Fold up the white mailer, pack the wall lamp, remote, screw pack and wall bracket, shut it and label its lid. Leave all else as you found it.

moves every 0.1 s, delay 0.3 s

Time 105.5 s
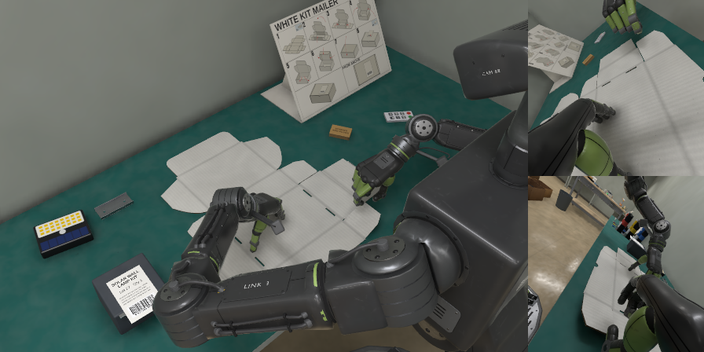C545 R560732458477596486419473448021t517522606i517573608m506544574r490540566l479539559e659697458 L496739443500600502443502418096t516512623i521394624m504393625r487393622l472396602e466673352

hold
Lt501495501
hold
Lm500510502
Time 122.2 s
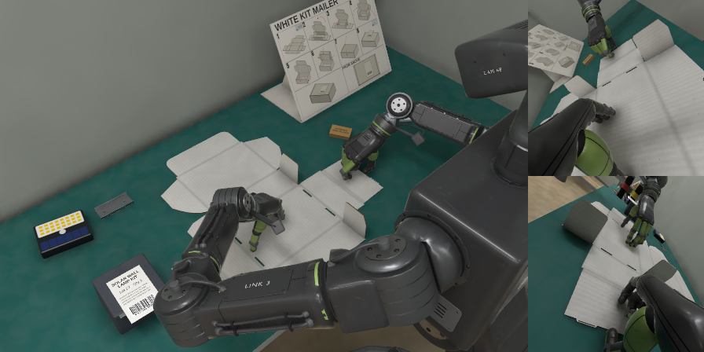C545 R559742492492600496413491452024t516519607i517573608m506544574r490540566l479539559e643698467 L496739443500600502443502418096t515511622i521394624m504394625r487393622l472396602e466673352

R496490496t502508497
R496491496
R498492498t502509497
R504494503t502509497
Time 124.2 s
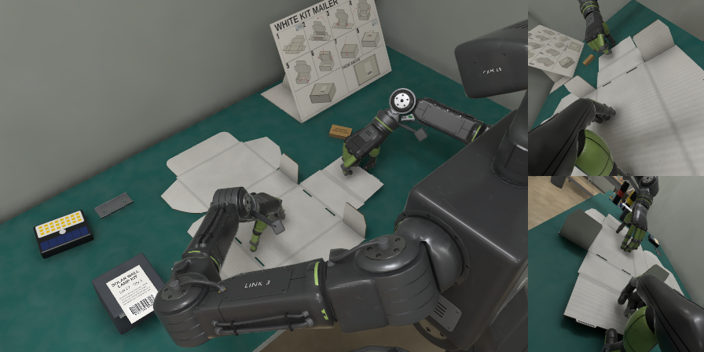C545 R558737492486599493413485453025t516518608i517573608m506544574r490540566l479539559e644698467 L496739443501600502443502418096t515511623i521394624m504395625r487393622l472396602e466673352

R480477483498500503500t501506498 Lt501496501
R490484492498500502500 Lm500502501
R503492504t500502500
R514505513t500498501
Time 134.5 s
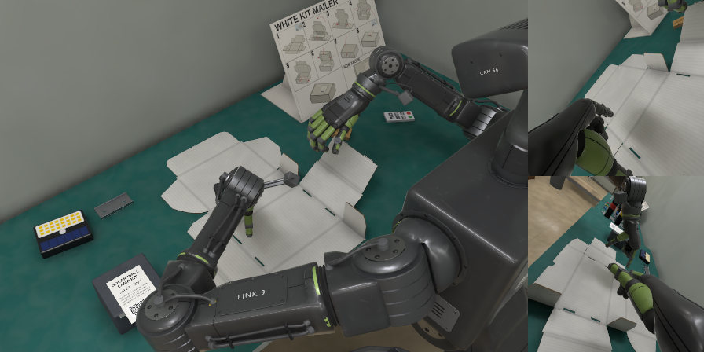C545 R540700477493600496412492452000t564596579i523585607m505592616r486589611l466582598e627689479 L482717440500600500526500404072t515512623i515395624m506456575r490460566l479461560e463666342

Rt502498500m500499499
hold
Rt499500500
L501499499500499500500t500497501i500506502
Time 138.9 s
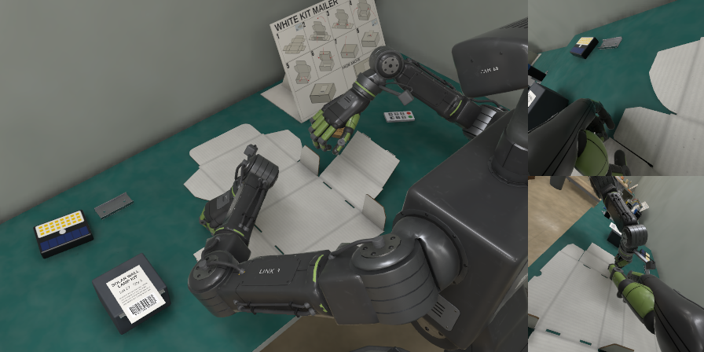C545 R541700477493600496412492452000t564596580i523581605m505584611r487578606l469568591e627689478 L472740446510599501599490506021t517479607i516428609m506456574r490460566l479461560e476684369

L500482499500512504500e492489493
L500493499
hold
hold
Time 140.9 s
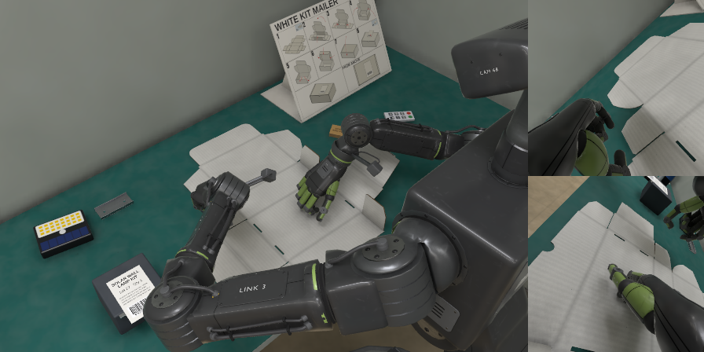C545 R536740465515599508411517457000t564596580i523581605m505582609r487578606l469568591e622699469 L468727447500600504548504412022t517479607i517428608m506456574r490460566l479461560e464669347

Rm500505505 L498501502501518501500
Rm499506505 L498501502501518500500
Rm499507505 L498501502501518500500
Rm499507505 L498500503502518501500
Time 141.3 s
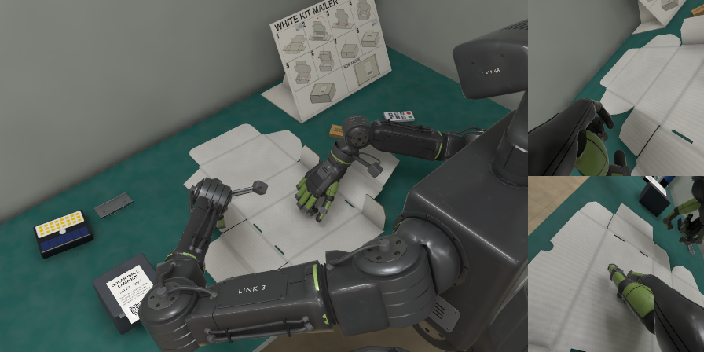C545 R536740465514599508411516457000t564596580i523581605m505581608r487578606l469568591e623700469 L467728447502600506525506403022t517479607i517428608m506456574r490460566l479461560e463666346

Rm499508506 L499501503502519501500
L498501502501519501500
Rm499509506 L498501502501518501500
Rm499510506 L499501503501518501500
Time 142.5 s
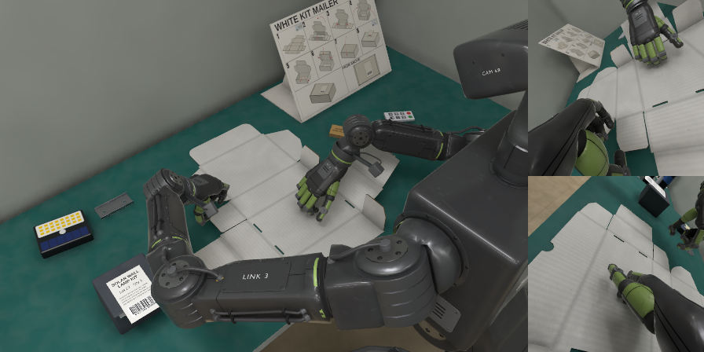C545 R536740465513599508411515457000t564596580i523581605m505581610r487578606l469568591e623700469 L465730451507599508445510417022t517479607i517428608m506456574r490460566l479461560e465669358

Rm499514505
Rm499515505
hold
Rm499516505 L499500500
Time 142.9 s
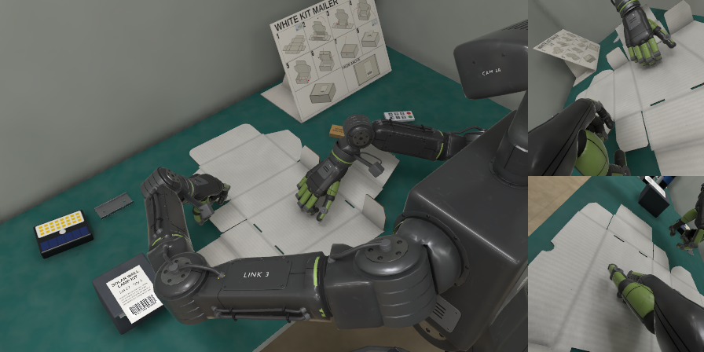C545 R536740465513599508411515457000t564596580i523581605m505582610r487578606l469568591e623700469 L465730451507599508440511421022t517479607i517428608m506456574r490460566l479461560e466670360

hold
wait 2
R502509500 L500518501500499501500e503505504
R502510499m499516505 L501534502e507513508
L502533501e508514508
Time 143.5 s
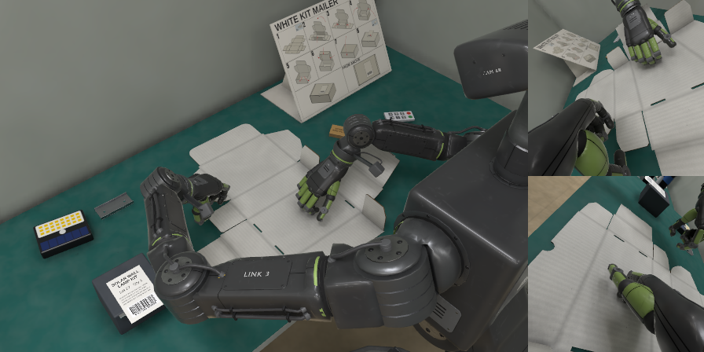C545 R536740465513599508411515457000t564596580i523581605m505583610r487578606l469568591e623700469 L465730451507599508440511421022t517479607i517428608m506456574r490460566l479461560e466670360

L502522502
L503510504
L507503505
L509502506
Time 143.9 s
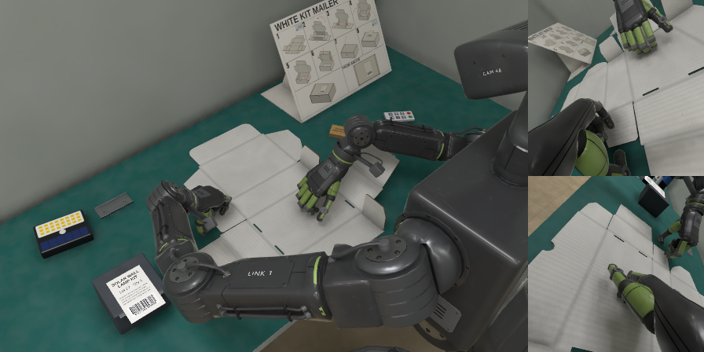C545 R536740465512599508411514457000t564596580i523581605m505583610r487578606l469568591e623700469 L465742451506599508440510420022t517479607i517428608m506456574r490460566l479461560e468674362

Rm499517505 L509502506
L506501504
hold
hold
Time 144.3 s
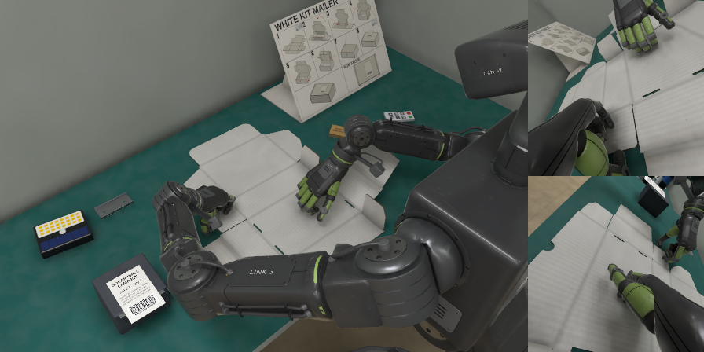C545 R536740465512599508411514457000t564596580i523581605m505583610r487578606l469568591e623700469 L468743453506600508440510420022t516479606i517428608m506456574r490460566l479461560e469675364

L504500503
L504498503
L504496503
L503495502t502498498
Rm498518505 L497495497t502497498
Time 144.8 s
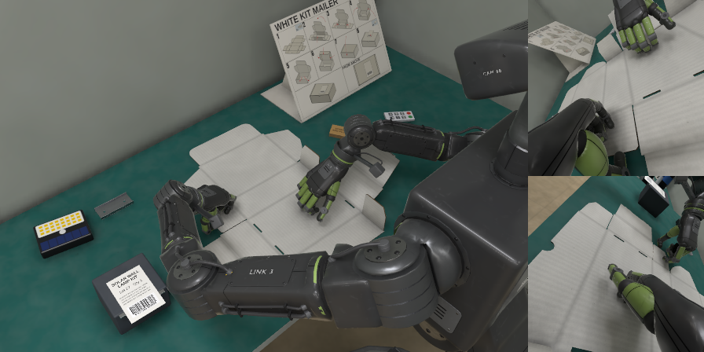C545 R536740465512599508411515457000t564596580i523581605m505583610r487578606l469568591e623700469 L468743454505600508440509420023t516480607i517428608m506456574r490460566l479461560e469675365

L492497493
L492503493t501498499
L496507497t499500500
Rm499517505 L502506502
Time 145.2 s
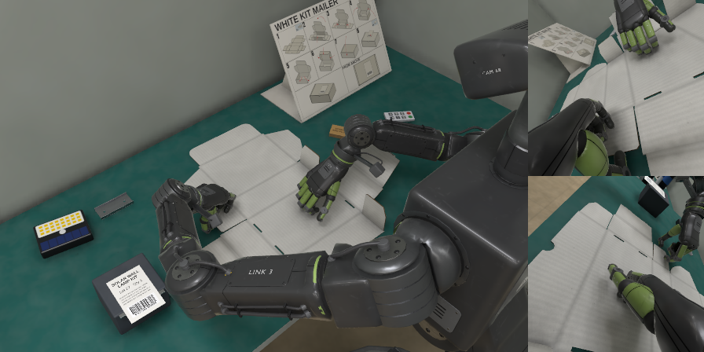C545 R536740465512599508411514457000t564596580i523581605m505583610r487578606l469568591e624700469 L467742453506599508440510421022t517479606i517428608m506456574r490460566l479461560e469675364

L506501505
L508501506t500501501
R501510499 L508500507t500501501
L506496505501500499500
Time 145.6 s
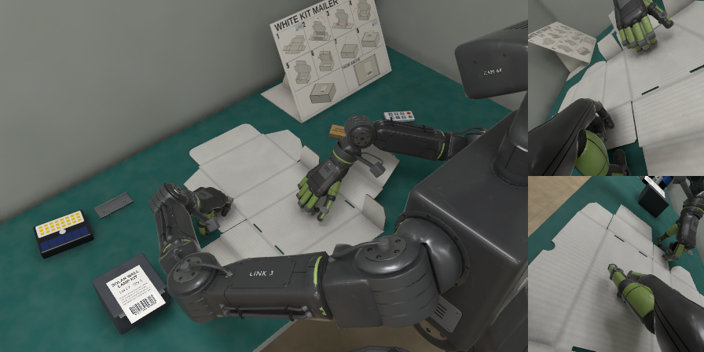C545 R537740465512599508411514457000t564596580i523581605m505584610r487578606l469568591e624700469 L467743452506599508440510420021t517478606i517428608m506456574r490460566l479461560e469676364

Rm499517505 L505492503503500498500
L504487503504500497500t501498499
Rm499517506 L505483504505500496500t502497499e496496494
L507480506506500495500t502496498
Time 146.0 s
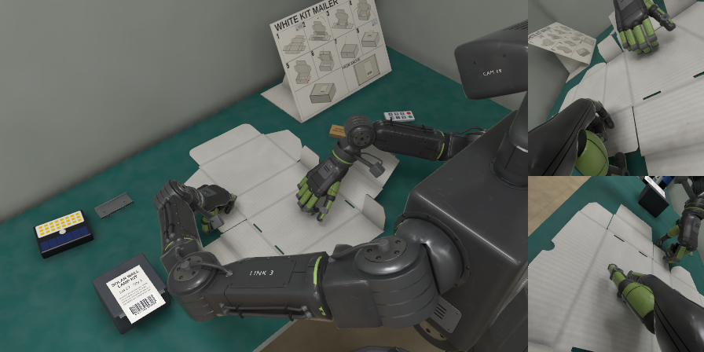C545 R536740465512599508411514457000t564596580i523581605m505583610r487578606l469568591e624700469 L468742454506599509441511420024t515481608i517428608m506456574r490460566l479461560e469676364

L510478507506500495500
L514476510505500496500t502494497
L516478512504500497500
L507485506t502495499
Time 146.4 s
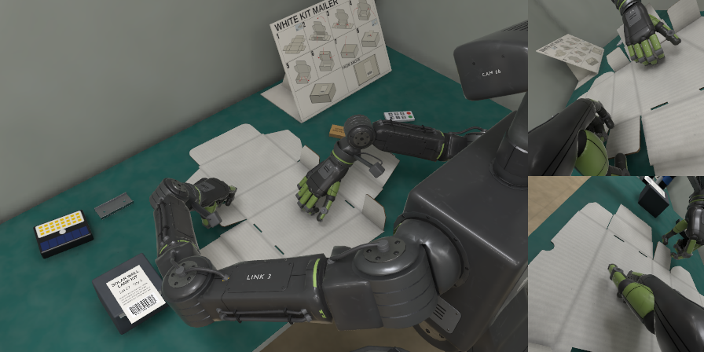C545 R536740465512599508411514457000t564596580i523581605m505582610r487578606l469568591e624700469 L469735455511598516441520421025t516482608i517428608m506456574r490460566l479461560e468674361

L493495497501500499500t501496499
L480511487501500499500t500499501
L475527482502500498500t499502501
L485531488502500498500
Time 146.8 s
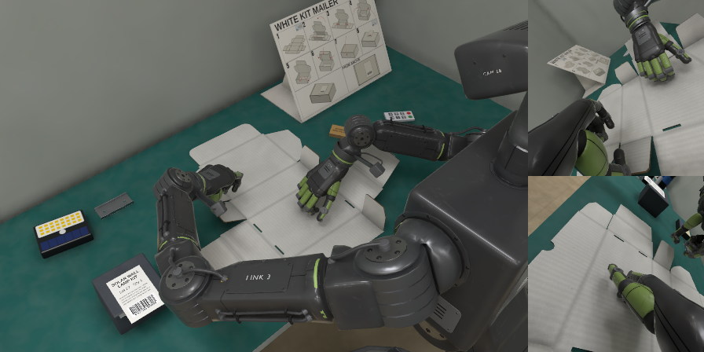C545 R536740465512599507411514457000t564596580i523581605m505583610r487578606l469568591e624700469 L473727458514597521442525423020t517477605i517428608m506456574r490460566l479461560e467673360

L498527499502500499500e507511507
L503515503
L501505501t500501500
L500500500
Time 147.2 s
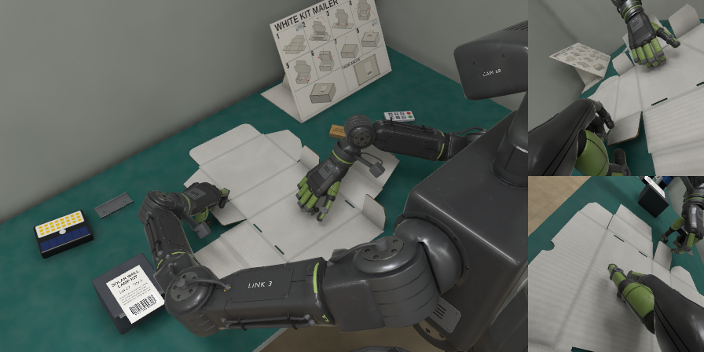C545 R536740465512599508411514457000t564596580i523581605m505583610r487578606l469568591e624700469 L466738453517596523443529423021t517478606i517428608m506456574r490460566l479461560e469678359

hold
L501499501
L505497504
L509495508
L511489509
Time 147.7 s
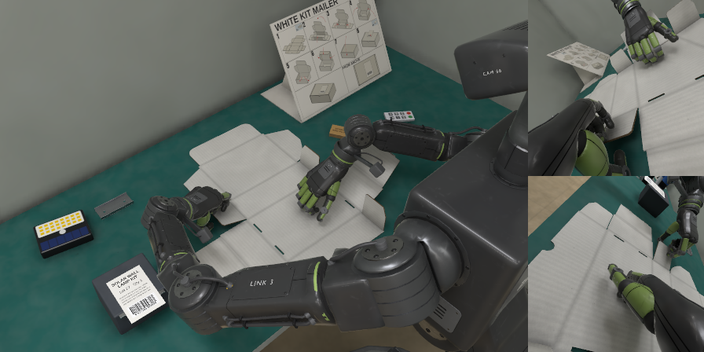C545 R536740465512599508411514457000t564596580i523581605m505583610r487578606l469568591e624700469 L467740453517596524443529423022t517479606i517428608m506456574r490460566l479461560e470679360

L513484510499500500500
L517481513498500501500
L523482518498500502500
L529485523498500502500
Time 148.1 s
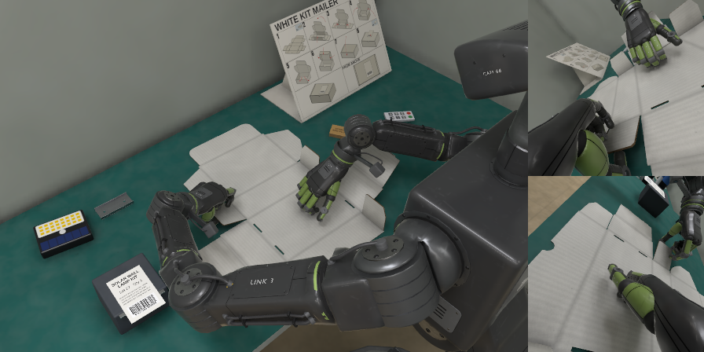C545 R536740465512599508411514457000t564596580i523581605m505583610r487578606l469568591e624700469 L470738456517596523443529423022t517479606i517428608m506456574r490460566l479461560e470678361

L534491526497500501500e503492522
L535503527496500502500e507494529
L532515526495500504500t500499500
L525525521495500504500
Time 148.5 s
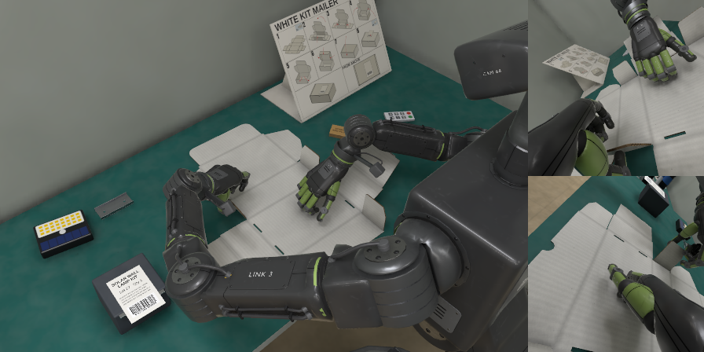C545 R536740465512599508411514457000t564596580i523581605m505583610r487578606l469568591e624700469 L480731463514597520442525423022t517479606i517428608m506456574r490460566l479461560e469675365

L517528514496500503500
Rm498517505 L508520506498500502500
hold
L500503499t500500501
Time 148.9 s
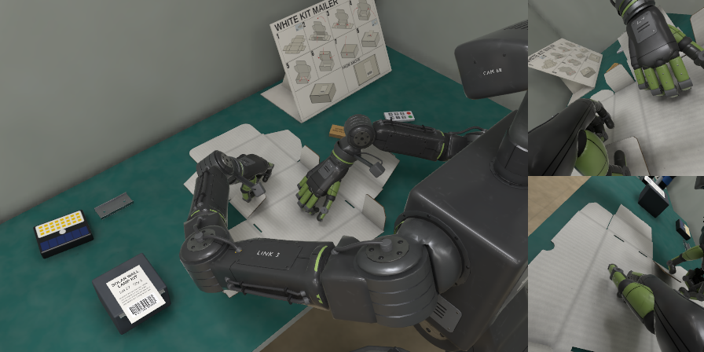C545 R536740465512599508411514457000t564596580i523581605m505583610r487578606l469568591e623700469 L493736474510599513441517421022t517479606i517428608m506456574r490460566l479461560e474674378

L500503500500500500500t500500502
hold
hold
Rm499517506 Lt500500502
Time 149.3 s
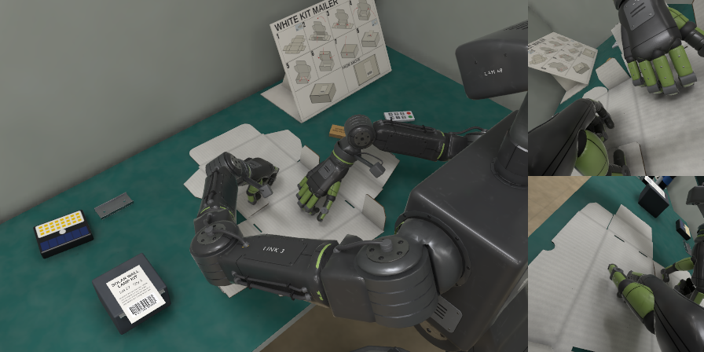C545 R536740465512599508411514457000t564596580i523581605m504583610r487578606l469568591e623700469 L495740476508599511441514421021t516478605i517428608m506456574r490460566l479461560e477676381

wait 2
Lt500500502
Rm500516506
L498501498
L490484491502500498500
L480466484503500497500
L473456479t500501500e477479473
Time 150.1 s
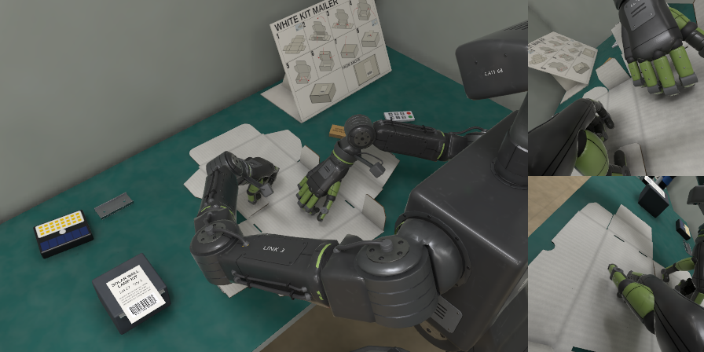C545 R536740465512599508411514457000t564596580i523581605m505583610r487578606l469568591e624700469 L495740476507599511441513421022t516479606i517428608m506456574r490460566l479461560e477676381

Rm499516506 L474460475t500500499e480479473
L484473466500501500500e482484466
L496487457499502500500t500500499
Rm498516506 L507499451498503500500
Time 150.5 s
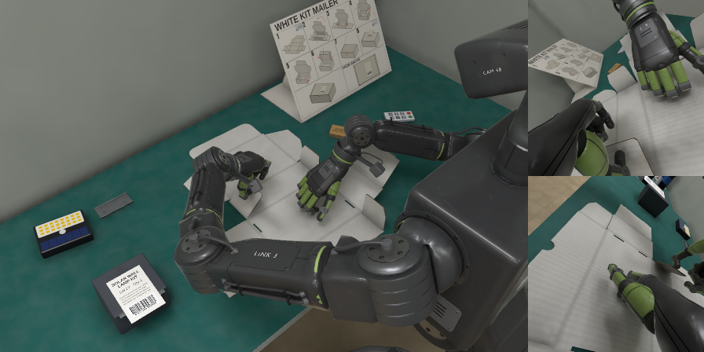C545 R536740465512599508411514457000t564596580i523581605m505583610r487578606l469568591e624700469 L489728470509599514441517421022t516479608i517428608m506456574r490460566l479461560e470671373

L514506449498503500500
L516510448498503500500
L516510448498504500500e498494457
L516510449499504500500e500492459
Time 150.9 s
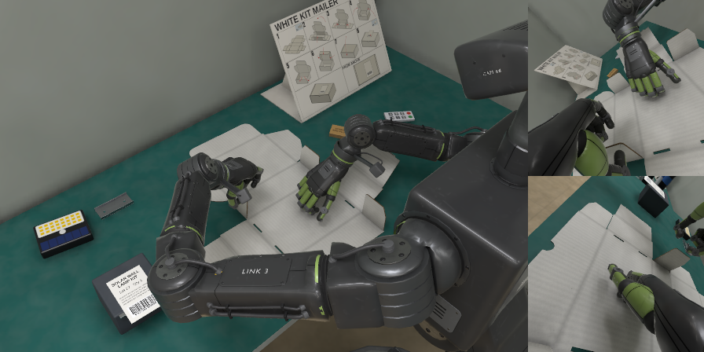C545 R536740465512599508411514457000t564596580i523581605m505583610r487578606l469568591e624700469 L485721453509599513439516422022t516479607i517428608m506456574r490460566l479461560e463666356

L516510450499503501500
L516510450498503501500
L516511452498503500500
L514520460498503500500
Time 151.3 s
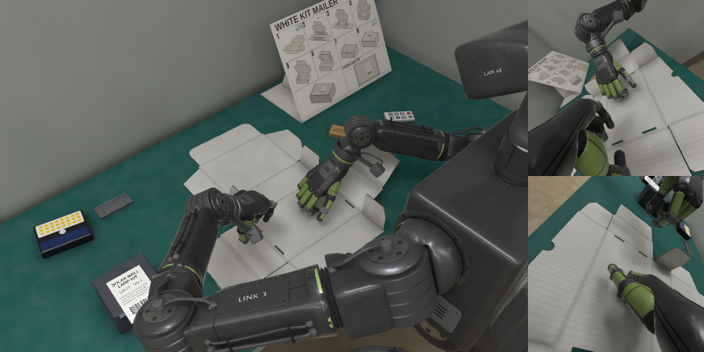C545 R536740465512599508411514457000t564596580i523581605m505583610r487578606l469568591e624700469 L492725430508599511435514425022t516479607i517428608m506456574r490460566l479461560e462663336

Rm499517506 L511530471
L507533486
L504529498
Rm500517505 L505517505
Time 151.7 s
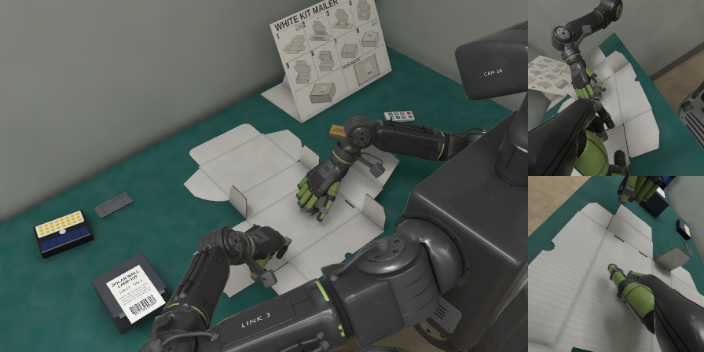C545 R536740465512599508411514457000t564596580i523581605m504583610r487578606l469568591e623700469 L499732410507599509432511428022t516479607i517428608m506456574r490460566l479461560e465661321

L506506507
L507500507
L508500507
L505500505
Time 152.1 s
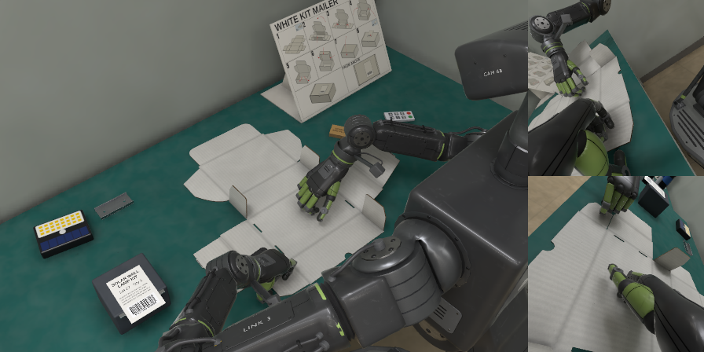C545 R536740465512599508411514457000t564596580i523581605m505583610r487578606l469568591e624700469 L502743406507599508431511428022t516479607i517428608m506456574r490460566l479461560e466666321

Le498499505
hold
Lt501497499
hold
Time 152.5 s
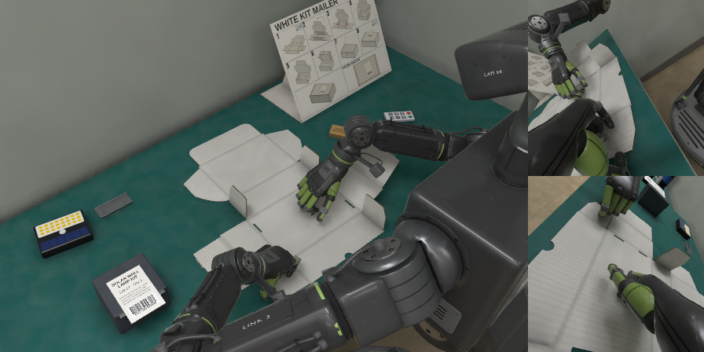C545 R536740465512599508411515457000t564596580i523581605m505583610r487578606l469568591e623700469 L503743408506600508431510428024t516481607i517428608m506456574r490460566l479461560e466667323

L504499503t501496498
L504497503
L504495503t501495498
L502494503
L497496498t501494498
L491498494
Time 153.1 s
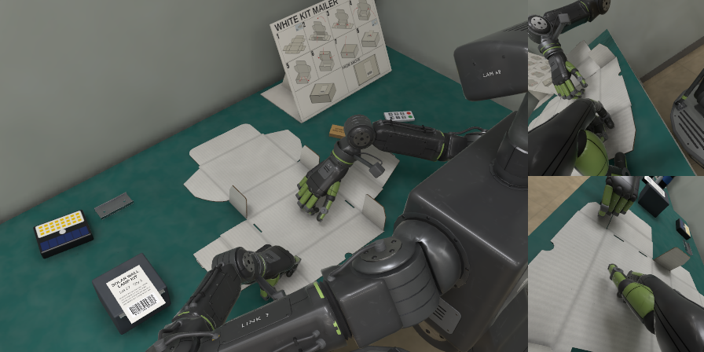C545 R536740465512599508411515457000t564596580i523581605m505583610r487578606l469568591e624700469 L504743408506600508431510428024t516481607i517428608m506456574r490460566l479461560e465666323

L491503494t501495498
L496507498t500501500
L502505503t500503501
Rm499516506 L506501506
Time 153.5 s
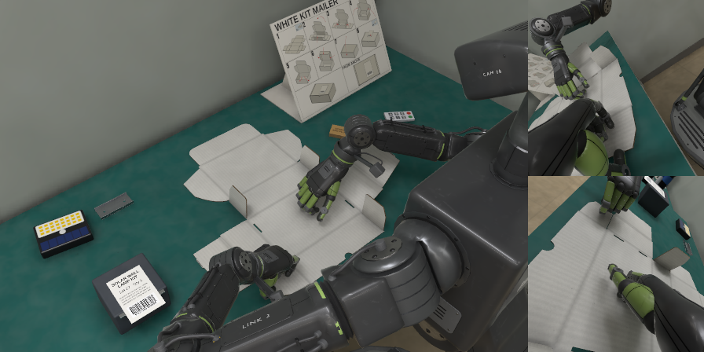C545 R536740465512599508411514457000t564596580i523581605m505583610r487578606l469568591e624700469 L502742407507599508431510428020t517477605i517428608m506456574r490460566l479461560e466665321

L507500507
L507499506
Rm499516506 L506496505501500499500
L505491504502500498500t500498500
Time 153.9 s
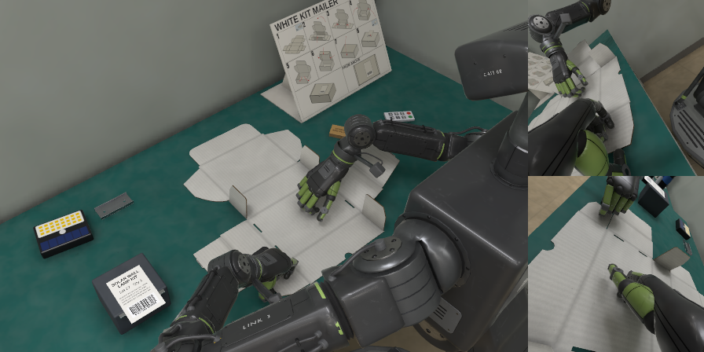C545 R536740465512599508411514457000t564596580i523581605m505584610r487578606l469568591e624700469 L503744407507599508431511428021t517478606i517428608m506456574r490460566l479461560e466666322

L504486504503500497500t500497499
L505483504504500495500t500496498
L507480505505500495500
L509478508506500495500t500494497
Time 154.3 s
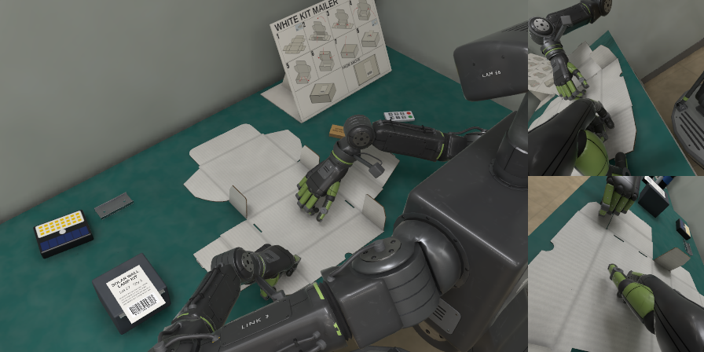C545 R536740465512599508411515457000t564596580i523581605m505582610r487578606l469568591e623700469 L504742408507599509431512428025t516482608i517428608m506456574r490460566l479461560e466666323

L513478511505500495500
Rm500518505 L514479512503500496500t500494498
L506485506t500494498
Rm500518505 L493494497501500499500
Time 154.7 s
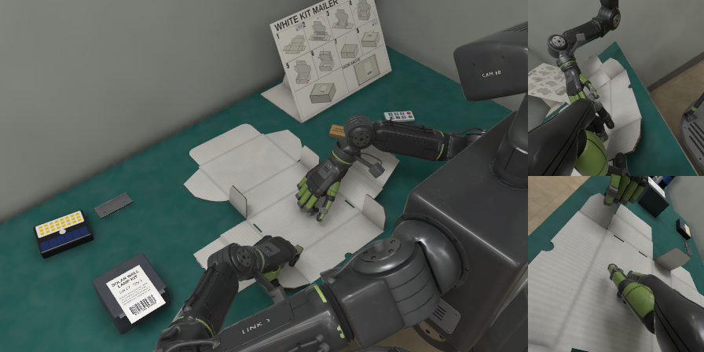C545 R536740465512599508411515457000t564596580i523581605m505582610r487578606l469568591e623700469 L506734410514598516432521429025t516482607i517428608m506456574r490460566l479461560e466664319

L480511487501500499500t500500501
L475527483502500498500t500503502
L485532489502500498500
L498528499501500499500e502512505
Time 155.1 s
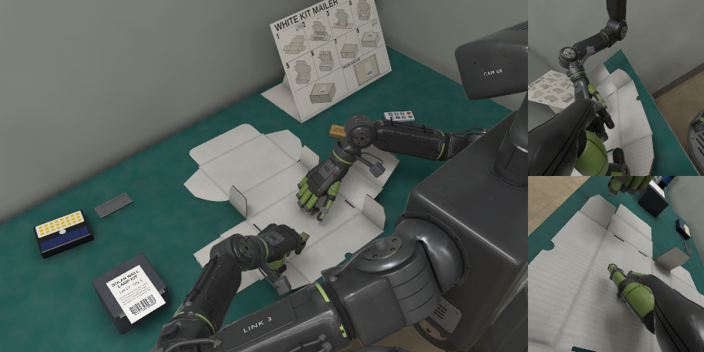C545 R536740465512599508411514457000t564596580i523581605m505584610r487578606l469568591e624700469 L508727412517597518433525430019t516476605i517428608m506456574r490460566l479461560e466662318

Rm499516506 L502516503e500507507
L500505502500500500500
hold
hold
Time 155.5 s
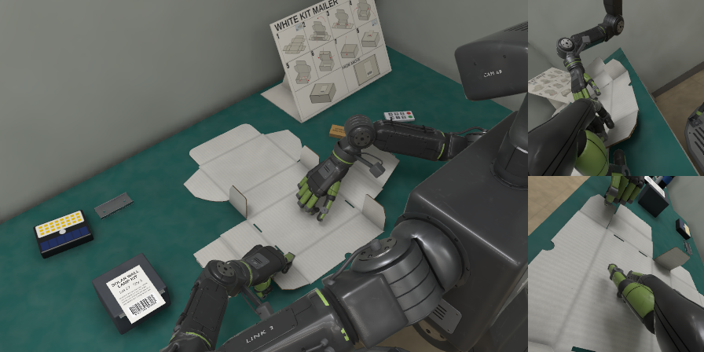C545 R536740465512599508411515457000t564596580i523581605m505584610r487578606l469568591e624700469 L502738407520596521434529431021t516478606i517428608m506456574r490460566l479461560e468666316

L505497505
L509494509
L512489510
Rm499516506 L513484510
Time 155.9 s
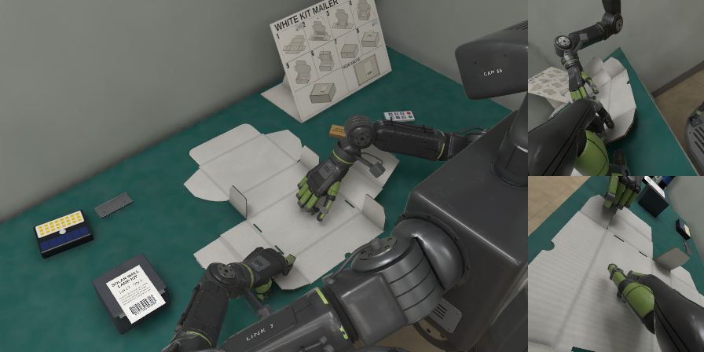C545 R536740465512599508411514457000t564596580i523581605m505583610r487578606l469568591e624700469 L502741407520596521434529431022t516478606i517428608m506456574r490460566l479461560e468667317

L517481514499500501500
L522481519498500502500
L529485524497500502500
L534491526497500502500e493504538
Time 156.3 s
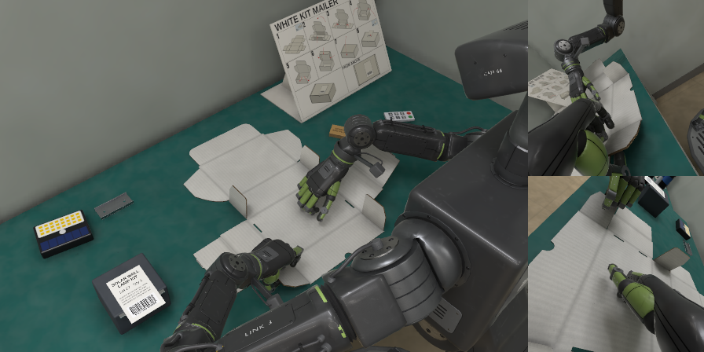C545 R536740465512599508411514457000t564596580i523581605m505583610r487578606l469568591e624700469 L507736411519596521434529431022t516479606i517428608m506456574r490460566l479461560e467666319

L535503527496500503500
L532514526495500504500
L525525521495500504500t501500500
L517529514496500504500
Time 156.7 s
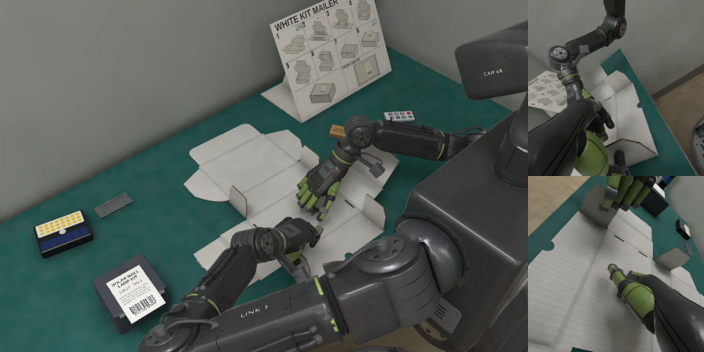C545 R536740465512599508411514457000t564596580i523581605m505583610r487578606l469568591e623700469 L519730421516597517432524430022t516479607i517428608m506456574r490460566l479461560e464667332

L508519507
L502506502
hold
hold
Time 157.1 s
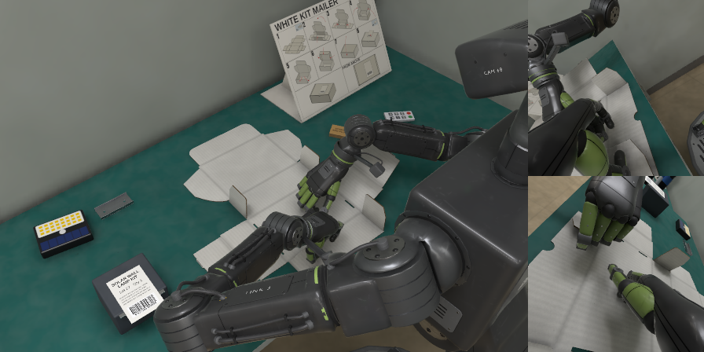C545 R536740465512599508411514457000t564596580i523581605m505583610r487578606l469568591e623700469 L530738429511599511431515429022t517479606i517428608m506456574r490460566l479461560e467676348

hold
Lt499500501
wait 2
L499502500
L497499499
L490484493501500498500
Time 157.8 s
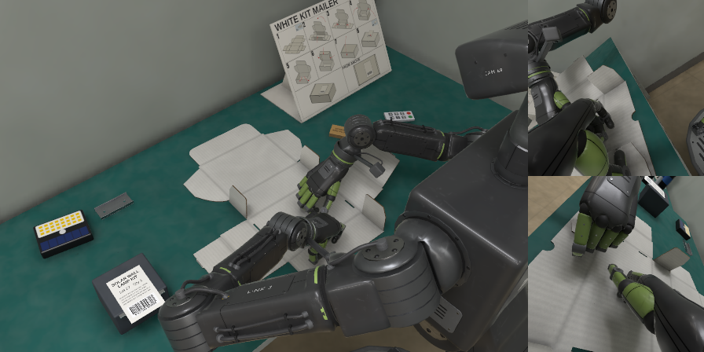C545 R536740465512599508411514457000t564596580i523581605m505583610r487578606l469568591e623700469 L531741430509599510431513429022t517479606i517428608m506456574r490460566l479461560e467677349

Rm500517505 L481466486503500497500
L475458481
L475460478
L487469471499498500500
L502480465498496501500
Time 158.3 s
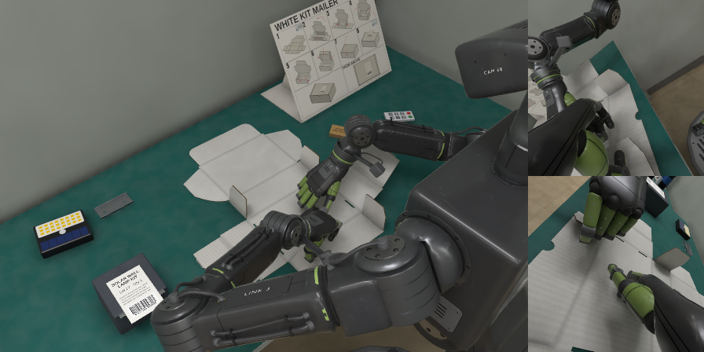C545 R536740465512599507411514457000t564596580i523581605m505583610r487578606l469568591e623700469 L527734427511599512432516429022t516479607i517428608m506456574r490460566l479461560e465672343

L515502470498495501500
L521522480498496501500
Rm499516506 L516531496
L506529510
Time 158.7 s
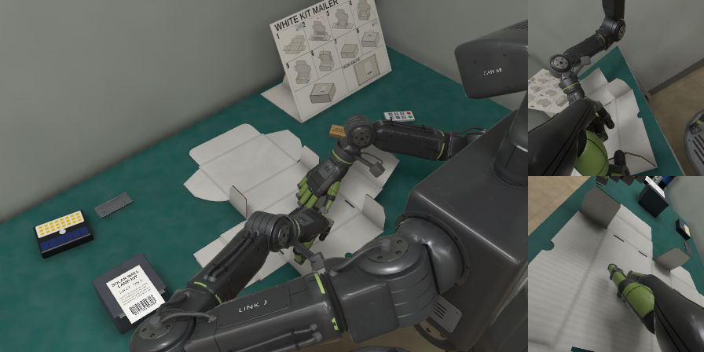C545 R536740465512599508411514457000t564596580i523581605m505583610r487578606l469568591e624700469 L522720415510599512434516427022t516479607i517428608m506456574r490460566l479461560e463661328

L495511517501500498500e498504515
L488491519503500497500
L483481520504500497500
L482480521504500497500
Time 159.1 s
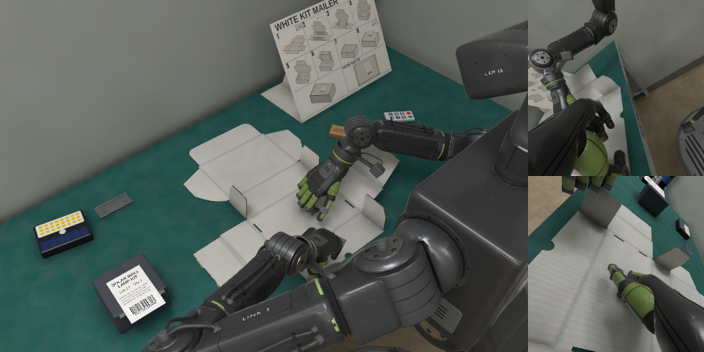C545 R536740465512599508411514457000t564596580i523581605m505583610r487578606l469568591e624700469 L528731411508599511436514424022t516479607i517428608m506456574r490460566l479461560e465669329

L479484524504499497500
L477489527505499496500t497500499
L475497529505500497500
L474505530505501497500t494500500
